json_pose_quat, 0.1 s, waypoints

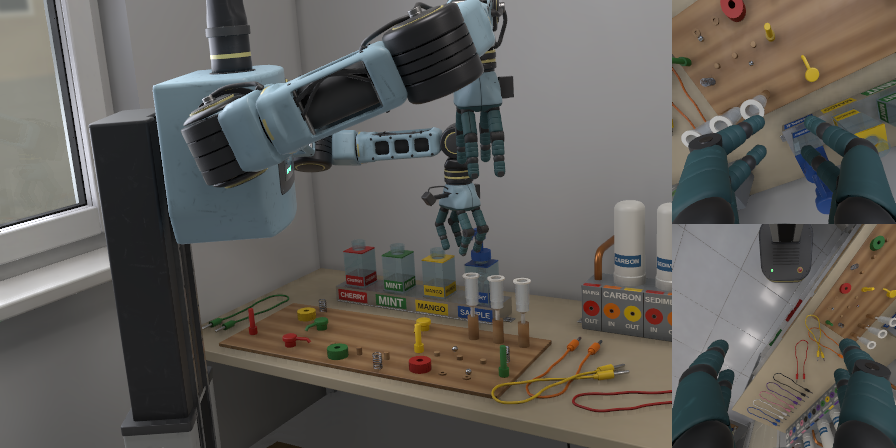R 411 -17 1257, 0 0 -100, 0 100 0, 112, tips 19 -66 131, 19 66 131, -19 66 131, -19 -66 131. L 430 437 1001, -1 0 -100, -51 86 1, 40, tips 19 28 131, 19 -28 131, -19 -27 131, -19 27 131. Base. Camera 234 -1265 1482, -4 97 -24, 100 2 -8
{"right": {"position": [0.411, -0.017, 1.257], "rotation": [0.001, 0.000, -1.000, 0.002], "gripper": 0.112, "thumb": [0.019, -0.066, 0.131], "index": [0.019, 0.066, 0.131], "middle": [-0.019, 0.066, 0.131], "ring": [-0.019, -0.066, 0.131]}, "left": {"position": [0.430, 0.437, 1.001], "rotation": [0.006, 0.262, -0.965, -0.002], "gripper": 0.040, "thumb": [0.019, 0.028, 0.131], "index": [0.019, -0.028, 0.131], "middle": [-0.019, -0.027, 0.131], "ring": [-0.019, 0.027, 0.131]}, "base": [0.000, 0.000, 0.000]}

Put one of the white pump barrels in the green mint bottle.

{"right": {"position": [0.411, -0.017, 1.256], "rotation": [0.001, 0.000, -1.000, 0.000]}, "left": {"position": [0.523, 0.354, 0.990], "rotation": [0.001, 0.125, -0.992, -0.001], "gripper": 0.045, "thumb": [0.019, 0.031, 0.131], "index": [0.019, -0.031, 0.131], "middle": [-0.019, -0.031, 0.131], "ring": [-0.019, 0.031, 0.131]}, "base": [0.000, 0.000, -0.001]}
